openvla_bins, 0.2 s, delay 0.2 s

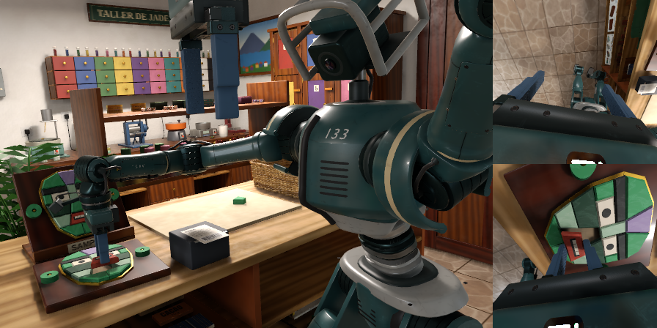R -342 216 934, 5 98 19, -51 -14 85, 32. L -40 -63 413, 5 98 19, -36 -16 92, 110. Base. Camera 438, -5 -98 -19

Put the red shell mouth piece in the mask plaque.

128 129 128 128 128 128 0 128 128 128 128 128 128 255 128 128 128
